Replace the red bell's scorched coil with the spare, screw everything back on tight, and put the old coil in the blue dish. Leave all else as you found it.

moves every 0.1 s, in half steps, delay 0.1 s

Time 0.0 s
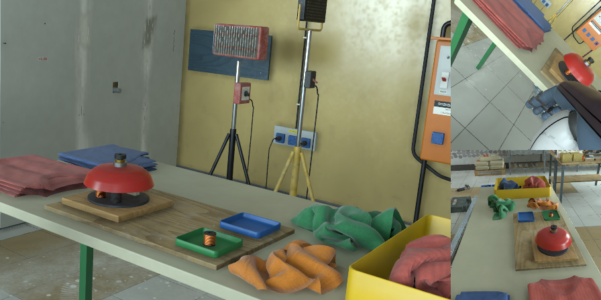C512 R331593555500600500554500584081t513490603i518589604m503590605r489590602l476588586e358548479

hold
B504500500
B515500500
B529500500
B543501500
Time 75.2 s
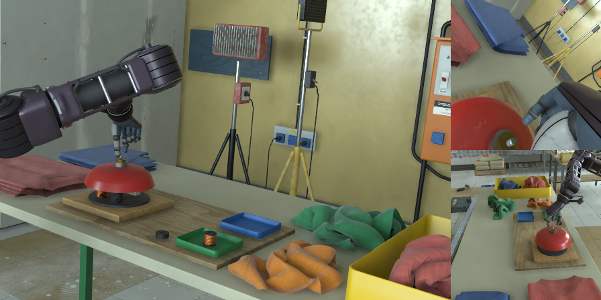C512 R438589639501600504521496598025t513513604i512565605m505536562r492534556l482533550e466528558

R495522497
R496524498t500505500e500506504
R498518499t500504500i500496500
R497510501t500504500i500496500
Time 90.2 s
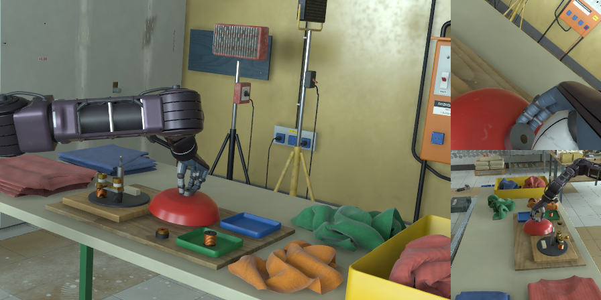C512 R483607621491599506559500581026t511520604i519557605m504559605r491536547l481535543e479546534

hold
R496498500
R496502500502500501500
R496506500e500500500
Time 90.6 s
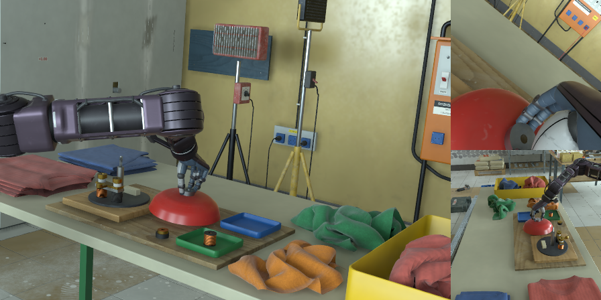C512 R483608621491599507559500581026t511520604i519557605m504559605r491536547l481535543e479546534

R496506500e499500506
R496504500e499500506
R497502501
hold
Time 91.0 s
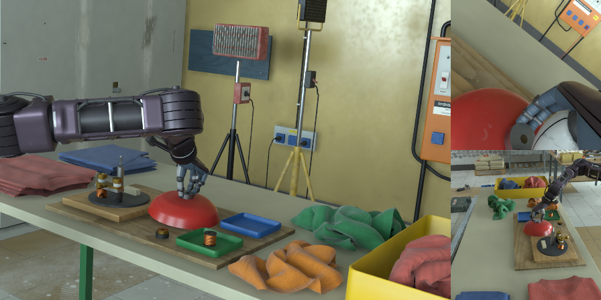C512 R483609622491599507559500581026t511519604i519557605m504559605r491536547l481535543e479546534

hold
R498496499
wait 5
R496498498t502520494i500490497m501490496
Rt501500500i500499500m500499500
Rt500498500i500502500m500502500
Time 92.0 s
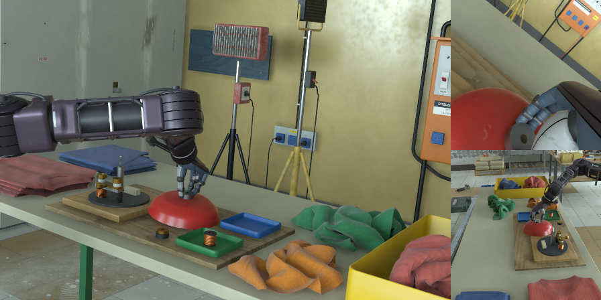C512 R483609621491599507559500581027t511518604i519557606m504559605r491536547l481535543e479546534

Rt500496500i499504500m499504500
Rt500493500i499508500m500508500r500500501l500500501
Rt501494500i500507500m501507500r500498505l501498504
Rt501498500i501504500m501502500r500499503l500499503
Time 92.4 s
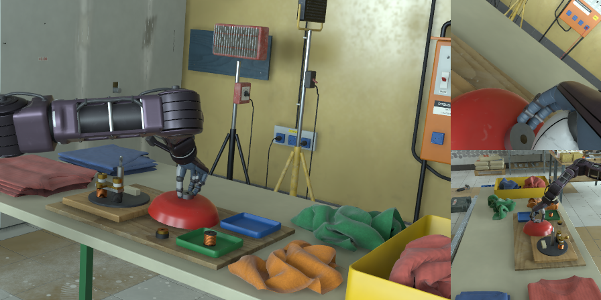C512 R483609621491599507559500581038t511513605i518563606m504565606r491536548l481535543e479546534

Rr500498505l501498504
Rm501498500r500499504l500499503
R497496501l501499503
R497490501t500501500
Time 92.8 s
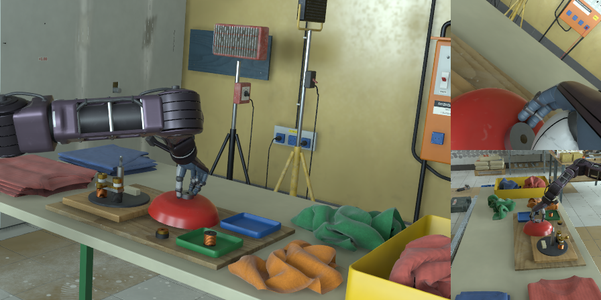C512 R483609621490599507559500581040t512513604i520565606m505565606r491534554l482533549e479546534

R498480499r500500502
R498468499r500500501l500500501
R498452499
R496450500
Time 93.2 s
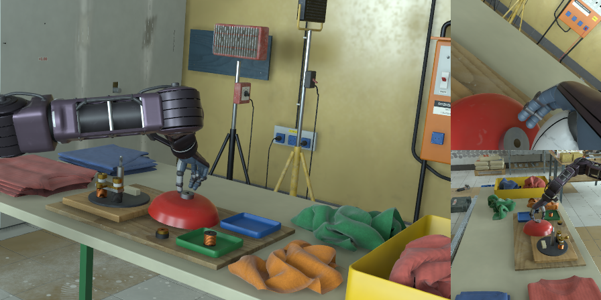C512 R483603621491599507559500581040t512513604i520565606m505565606r491534555l482533550e479544533

R496458500
R498472499
hold
hold
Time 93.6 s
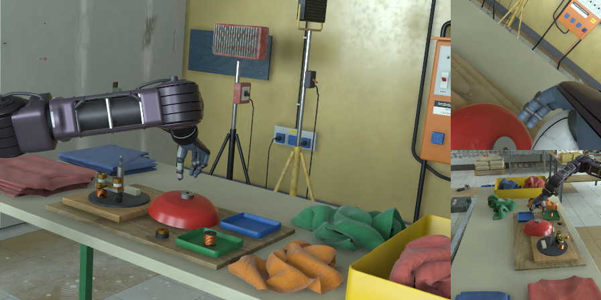C512 R483597621491599507559500581040t512513604i520565606m505565606r491534555l482533550e479542532

hold
hold
hold
R497500501
hold
R497500501
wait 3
Rt501498500i500503500m499496498
Rt500491501i498511501m499483489
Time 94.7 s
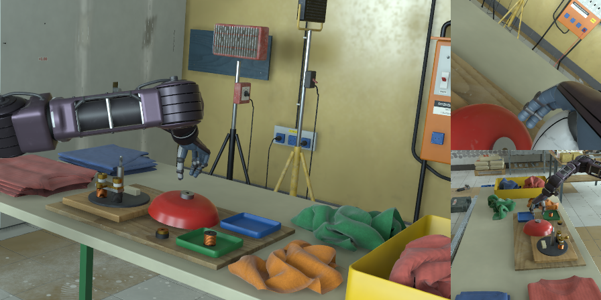C512 R483597621491599507559500581040t512513604i520566606m505564605r491534555l482533550e479542533

Rt500482500i495519499m499476476
Rt500479499i495520498m500477464
Rt500484498i495513497m501488469
Rm501496481
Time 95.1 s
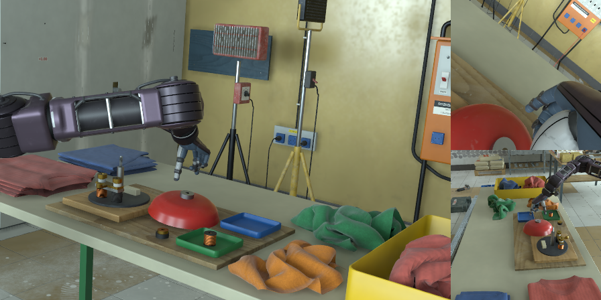C512 R483597621491599507559500581056t512494605i515586605m504538575r491534555l482533550e479542533

hold
hold
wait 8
R496498500500502500500t501502501i500501500
R483494502497508496500t501516501i500488500
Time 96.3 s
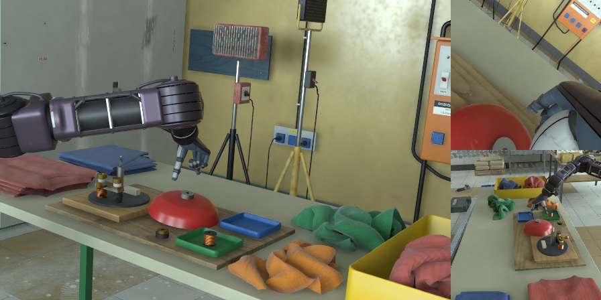C512 R483597621491599507559500581059t512489603i513586605m505537563r491534555l482533550e479542533

R466490504493514492500t500512501
R441490509491520488500t500513500i500489500e485472544
R421496512487524486500t500510500i500490500e477466565
R402500513485528485500t500511500i500495500e465464586
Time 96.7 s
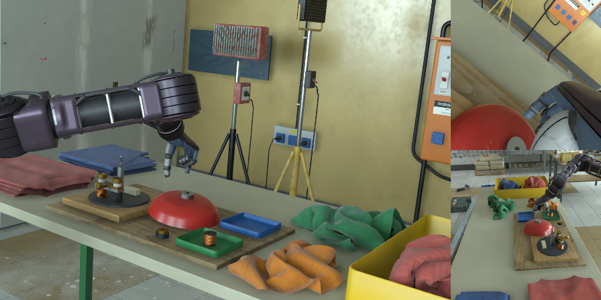C512 R472596623498600501569500572036t513505604i513572606m505537563r491534555l482533550e476537541

R394504516485528485500t500505500i500496500e445450602
R391508516484528487500t500503500i500496500e420434614
R392510515482530488500t500503500e399432616
R405510512483528489500t500504500i500495500m500500499e393446601
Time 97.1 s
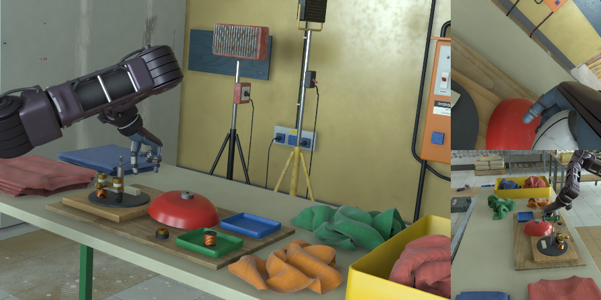C512 R451598626507599489583500556027t513512605i513565606m505537563r491534555l482533550e461525564

R419514511483526489500t501517497i502483497m500500497r500500498l501500498e394464586
R441514509486522492500t500501500i500501500m500500499r500500501l501500500e412480566
R460514506487518495500i499504500m500500501r500500501e433492548
R480508503492510498500r500500501l500500501e462496525
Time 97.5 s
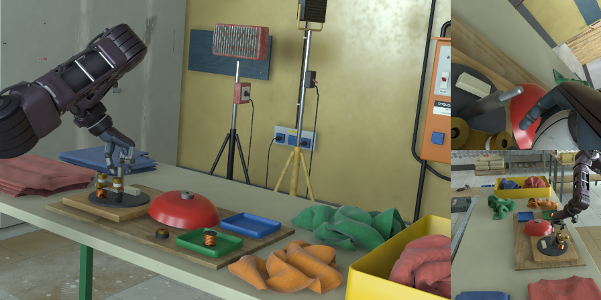C512 R439600627510597479590500543015t513520604i514558605m505537561r491534555l482533549e445520576

R493504501m500500501e486500509
Ri500501500
R498498499500500500500
R496502498t500506500i500495500
